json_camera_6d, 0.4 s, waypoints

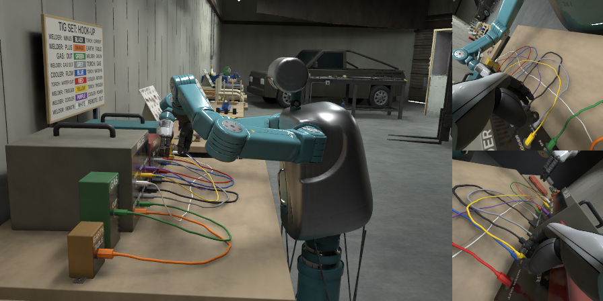R -246 14 1796, -9 97 21, -6 21 -98, 8, tips 16 34 124, 25 57 126, 6 57 125. L -146 -3 1445, -21 98 2, -12 0 -99, 26, tips 15 -26 124, 24 -68 125, 7 -68 125. Base. Camera 1324, 3 -98 -21
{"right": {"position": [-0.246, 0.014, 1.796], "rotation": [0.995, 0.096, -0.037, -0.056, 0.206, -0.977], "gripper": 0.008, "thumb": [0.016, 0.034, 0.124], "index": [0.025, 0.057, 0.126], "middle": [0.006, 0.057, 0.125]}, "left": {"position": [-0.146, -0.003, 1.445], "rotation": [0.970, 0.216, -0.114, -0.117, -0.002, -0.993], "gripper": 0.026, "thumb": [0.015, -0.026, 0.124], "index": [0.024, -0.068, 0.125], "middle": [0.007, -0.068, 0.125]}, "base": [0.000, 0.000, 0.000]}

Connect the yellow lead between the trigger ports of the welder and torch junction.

{"right": {"position": [-0.250, 0.013, 1.796], "rotation": [0.995, 0.097, -0.038, -0.057, 0.206, -0.977], "gripper": 0.000, "thumb": [0.019, 0.054, 0.116], "index": [0.022, 0.045, 0.121], "middle": [0.006, 0.049, 0.122]}, "left": {"position": [-0.146, -0.003, 1.446], "rotation": [0.970, 0.214, -0.116, -0.118, -0.001, -0.993], "gripper": 0.026, "thumb": [0.015, -0.026, 0.124], "index": [0.024, -0.068, 0.125], "middle": [0.007, -0.068, 0.125]}, "base": [0.000, 0.000, 0.000]}
